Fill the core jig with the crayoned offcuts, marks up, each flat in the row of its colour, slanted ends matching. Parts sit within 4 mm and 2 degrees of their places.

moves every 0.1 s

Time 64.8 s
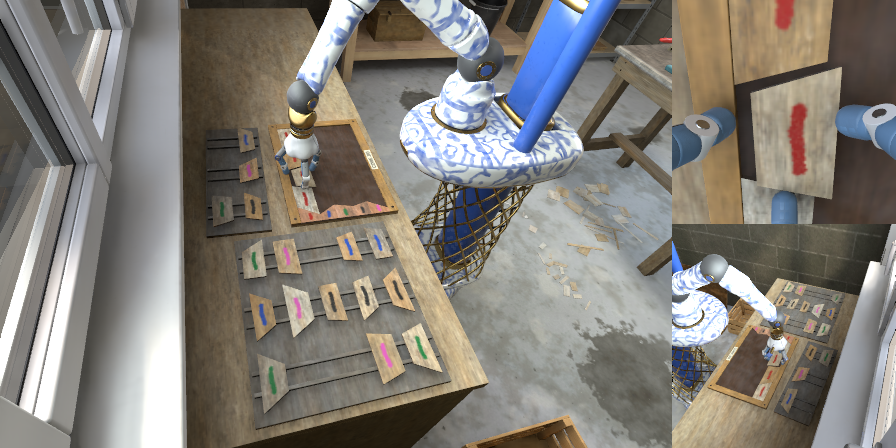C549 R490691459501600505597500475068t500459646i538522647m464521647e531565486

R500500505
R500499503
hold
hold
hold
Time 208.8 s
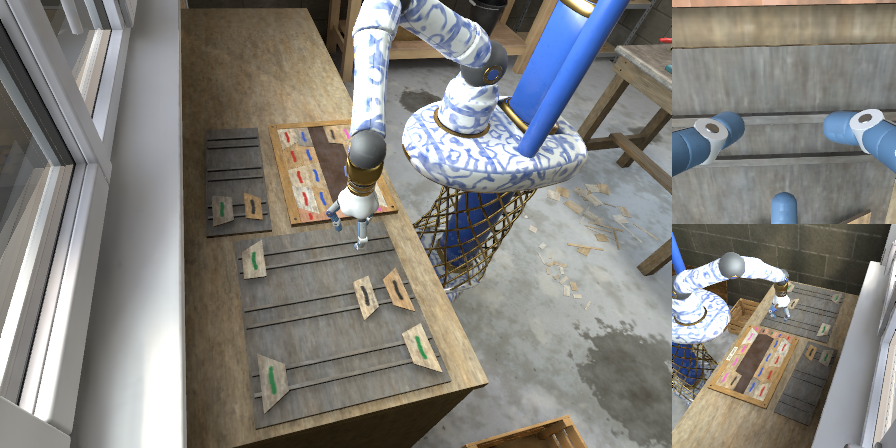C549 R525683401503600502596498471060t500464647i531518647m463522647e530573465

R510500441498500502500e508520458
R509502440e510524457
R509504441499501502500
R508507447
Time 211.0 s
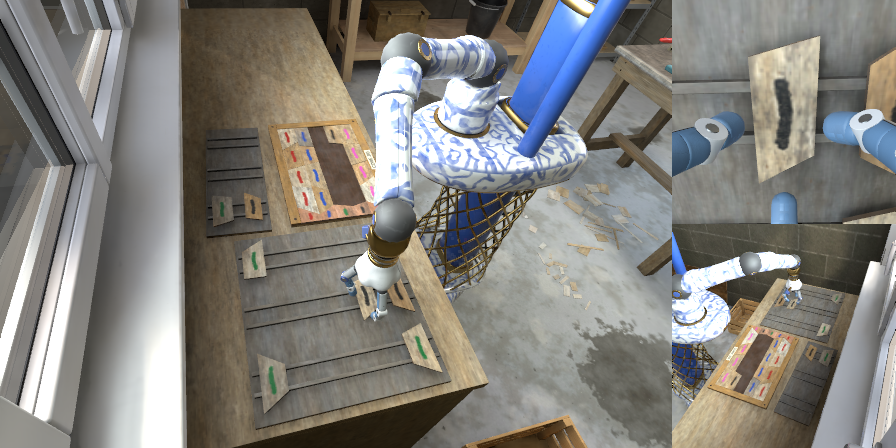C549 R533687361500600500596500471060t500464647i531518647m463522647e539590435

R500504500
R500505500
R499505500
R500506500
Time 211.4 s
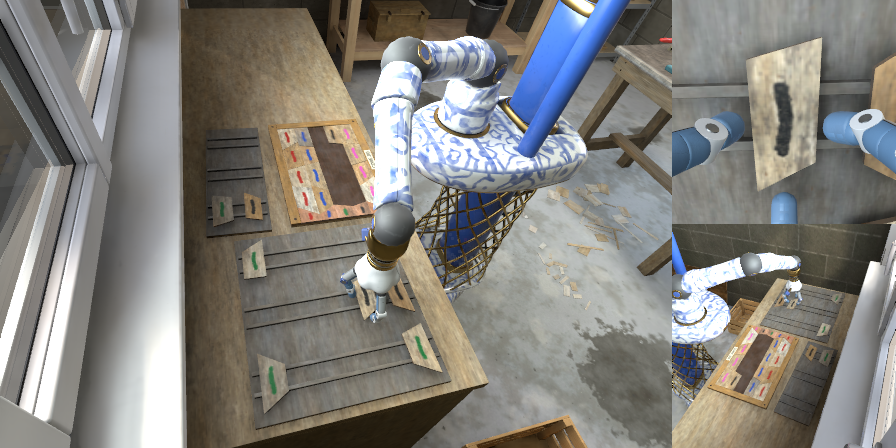C549 R533690361500600501596500471060t500464647i531518647m463522647e539592434

R500508500
R500507500
R499505501
hold
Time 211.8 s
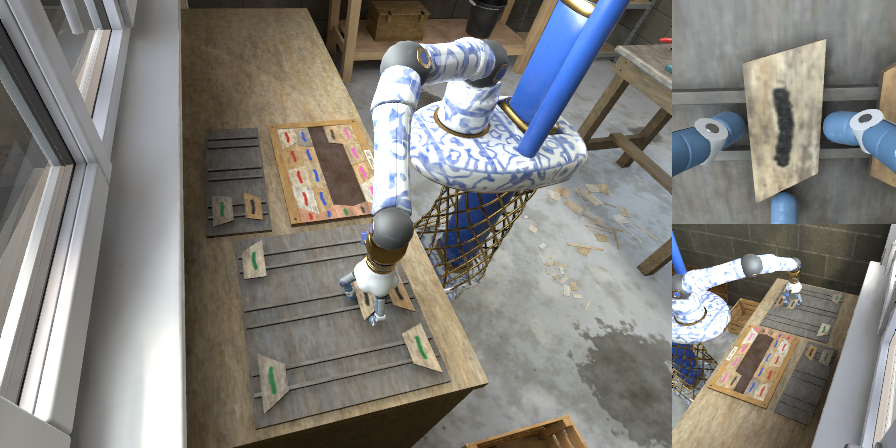C549 R533692361500600501596500471060t500464647i531518647m463522647e539593433

hold
hold
Rt500504500i497498500
hold
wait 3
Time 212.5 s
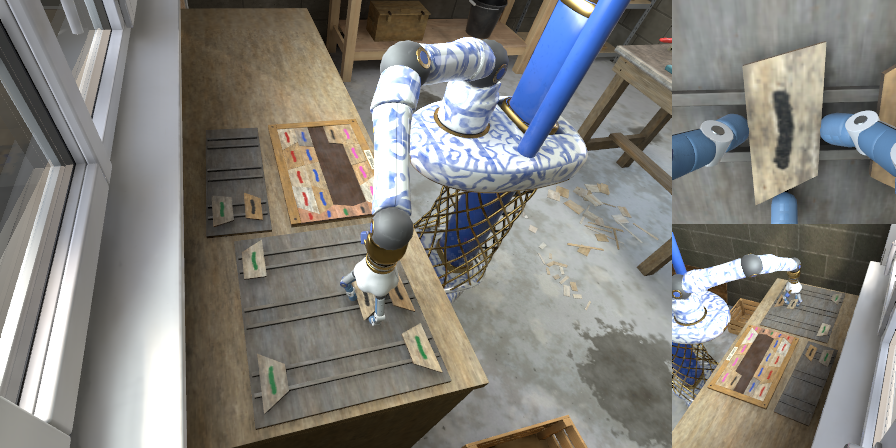C549 R533692361500600501596500471056t500468647i528517647m463522647e539593433

Ri498499499
Ri497498499
hold
Rt500501499i498497499
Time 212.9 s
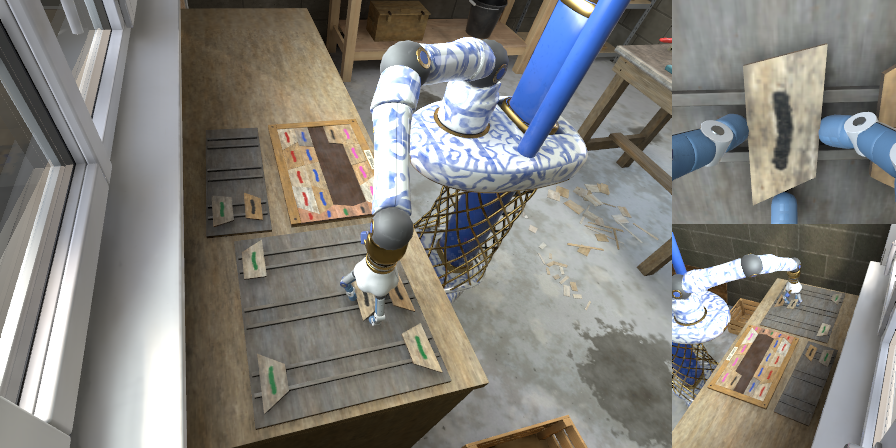C549 R533692361500600501596500471055t500467647i527516646m463522647e539593433

Rt500502499
hold
hold
R501496500
R501492500
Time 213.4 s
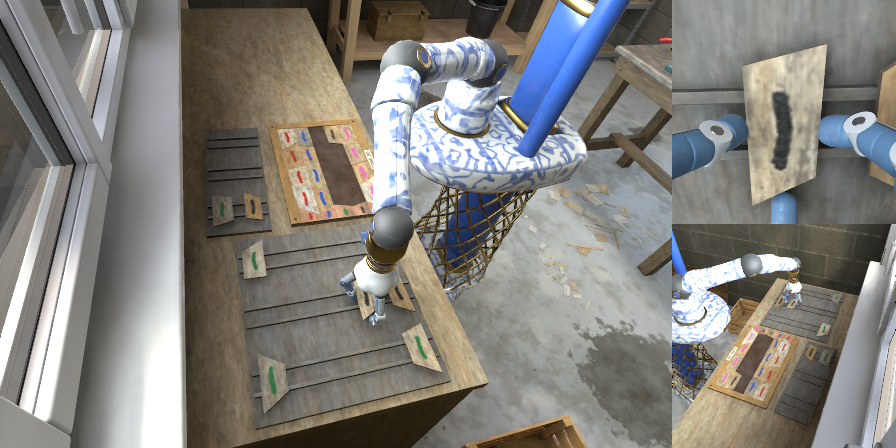C549 R533691361500600501596500471055t500468646i527516646m463522647e539593434

R500488500
R500486500
R500490500
hold
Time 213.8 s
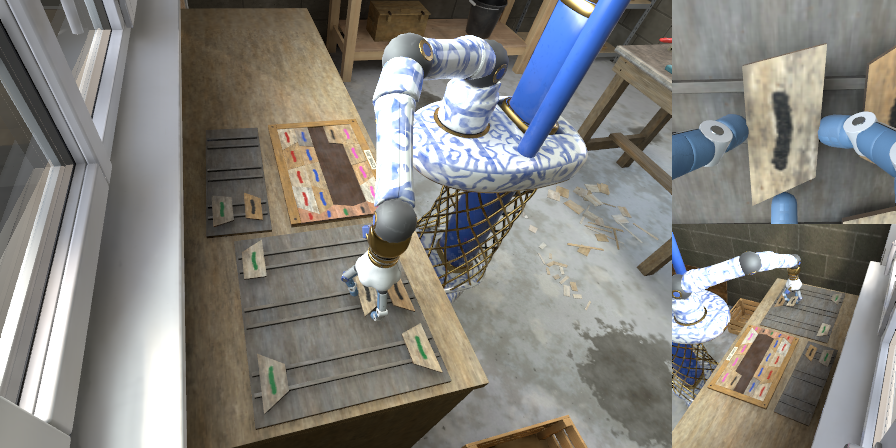C549 R533687361500600501596500471055t500468646i527516646m463522647e539590434

hold
R500496504501504500500
R499492510501509500500e496492508
R498490517501516500500
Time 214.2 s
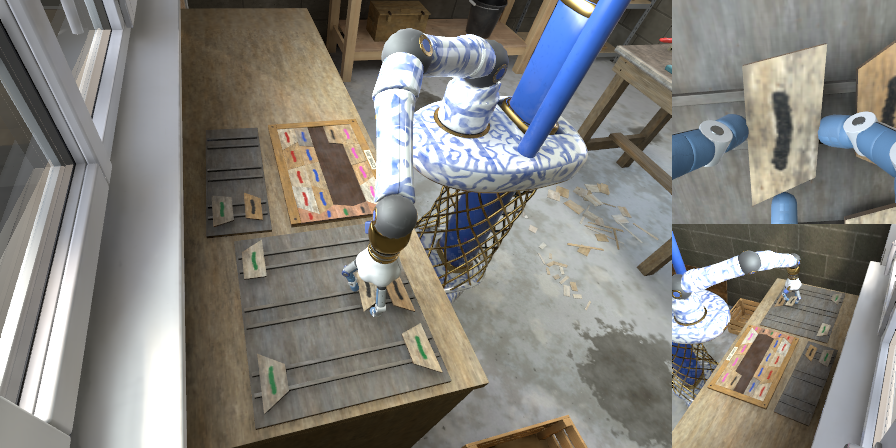C549 R533685364500600502593501463055t500468646i527516646m463522647e539588436

R498490524501523500500
R498494530502529501500
R497497535502534501500
R496499536502536501500
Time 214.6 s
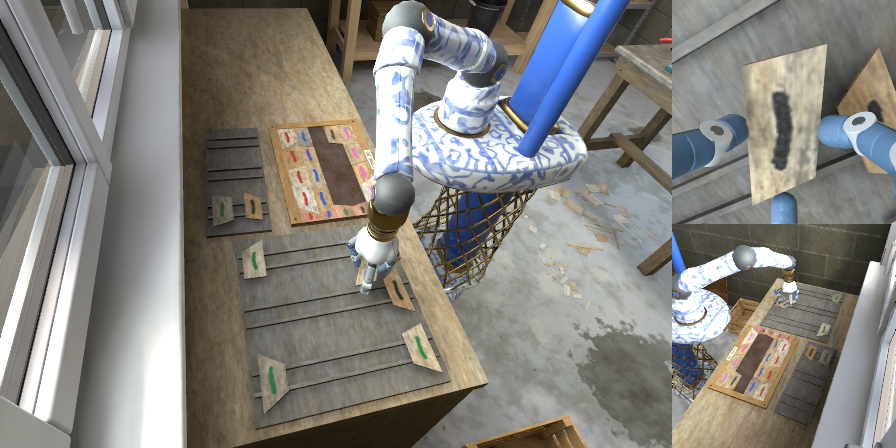C549 R533683377500600504568503427055t500468646i527516646m463522647e538579442

R496500537503536501500
R497500537503536502500
R497500537503536502500e503481515
R497499537503536502500
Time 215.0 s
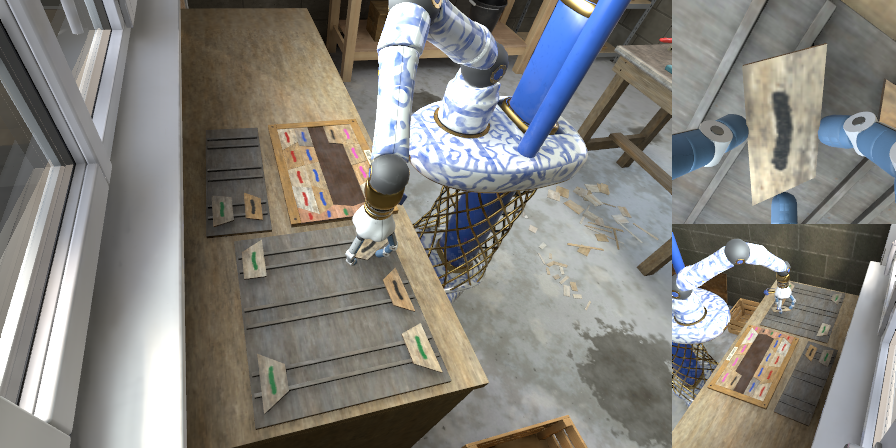C549 R532683392500600508523508403055t500468646i527516646m463522647e540569449

R496499536503535503500
R497499536503535504500
R497500536502536504500
R497500536502536504500
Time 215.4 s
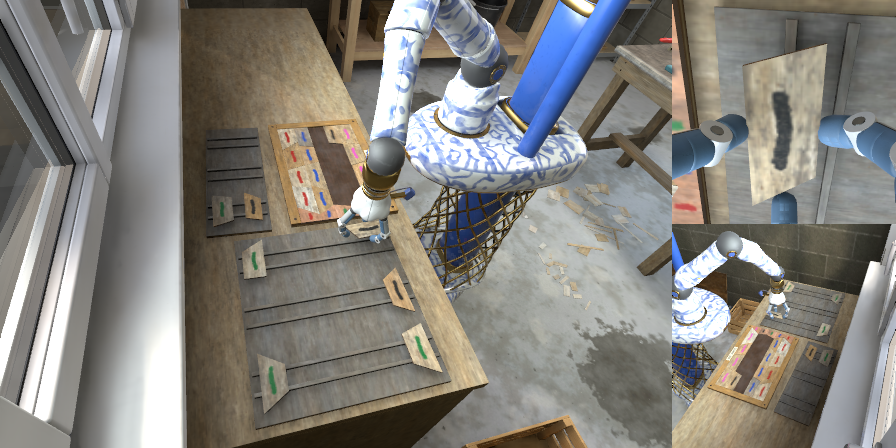C549 R531683407499599511472511405055t500468646i527516646m463522647e544561453

R497500537502536504500
R497499537503535504500
R496499536503535504500
R496500536502535505500
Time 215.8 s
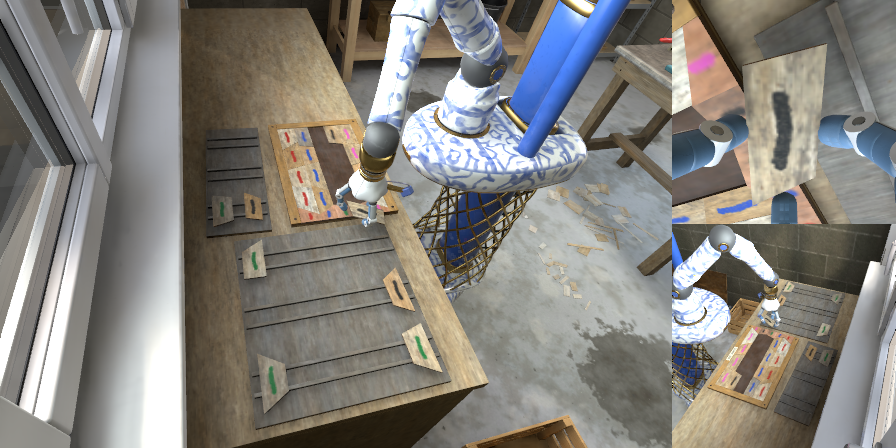C549 R531683423500599515428511431055t500468646i527516646m463522647e548555457

R497500537502536506500
R497499537502535506500e508490507
R497500536502535506500e507491507
R497501537502535506500
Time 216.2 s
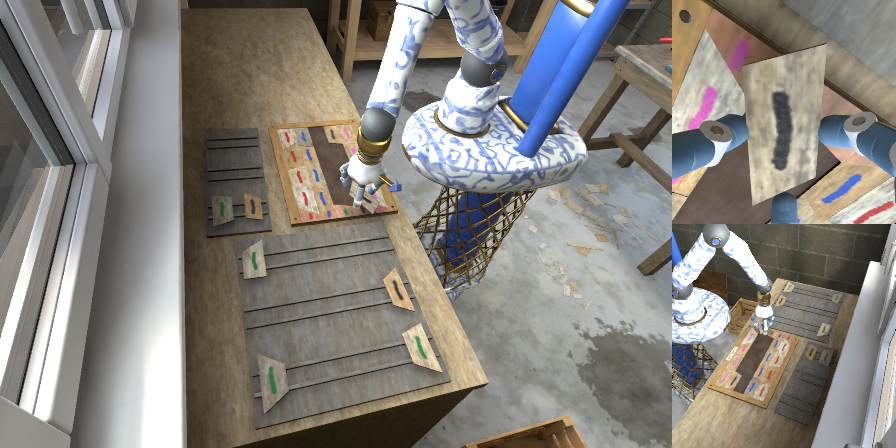C549 R530683438500598518403504476055t500468646i527516646m463522647e552550459

R497502536502535507500
R497505532503531506500
R498508527502527505500
R498508520502519504500
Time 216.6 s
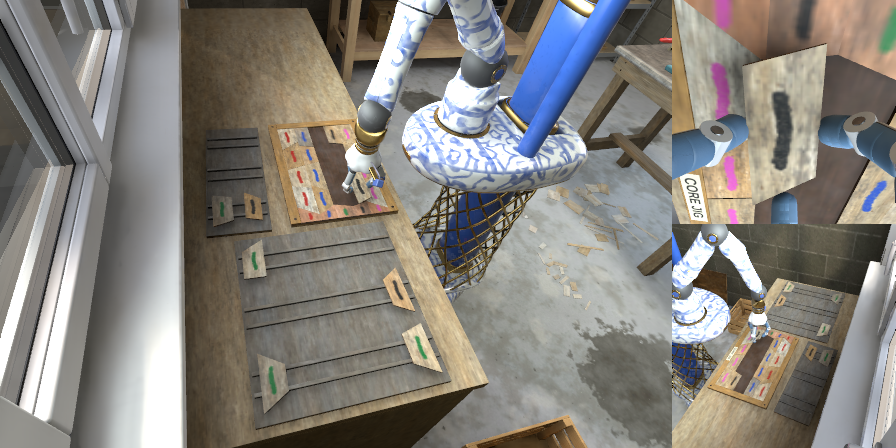C549 R530686451500598521402496518055t500468646i527516646m463522647e554549459

R499505513501512503500
R499502506501506502500
hold
hold
